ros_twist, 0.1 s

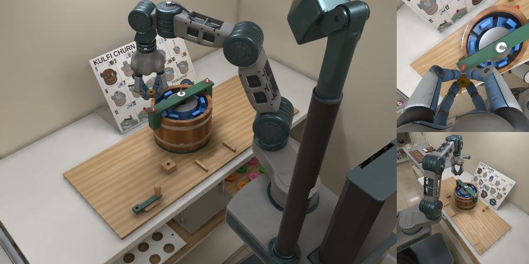R 541 191 271, 0 0 -100, -94 -33 0, 22, tips 0 -19 156, 20 0 157, 0 22 157, -21 0 157. Base. Camera -372 686 1039, 59 -44 -68, -60 -80 0

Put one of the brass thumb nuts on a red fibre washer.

twist: {linear: {x: 0.002, y: -0.003, z: -0.013}, angular: {x: -0.02, y: 0.00, z: 0.03}}
gripper: {position: 0.007}
thumb: {thumb_x: 0.000, thumb_y: 0.000, thumb_z: 0.000}
index: {index_x: 0.000, index_y: 0.000, index_z: 0.000}
middle: {middle_x: 0.000, middle_y: 0.000, middle_z: 0.000}
ring: {ring_x: 0.000, ring_y: 0.000, ring_z: 0.000}
cmd_vel: {linear: {x: 0.000, y: 0.000}, angular: {z: 0.00}}
